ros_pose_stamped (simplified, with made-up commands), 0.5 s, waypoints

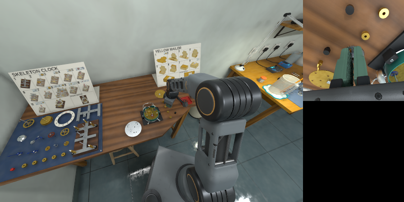R 449 192 63, 1 0 -100, -97 23 -1, 6. Base. Head 17 52. Camera 12 188 643, 59 18 -79, 29 -96 0
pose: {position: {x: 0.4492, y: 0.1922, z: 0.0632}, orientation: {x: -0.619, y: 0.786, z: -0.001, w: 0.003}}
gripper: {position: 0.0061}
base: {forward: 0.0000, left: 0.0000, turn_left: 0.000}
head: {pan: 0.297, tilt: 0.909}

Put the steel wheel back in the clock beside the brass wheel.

pose: {position: {x: 0.3799, y: 0.2865, z: 0.1118}, orientation: {x: -0.435, y: 0.901, z: 0.000, w: 0.003}}
gripper: {position: 0.0003}
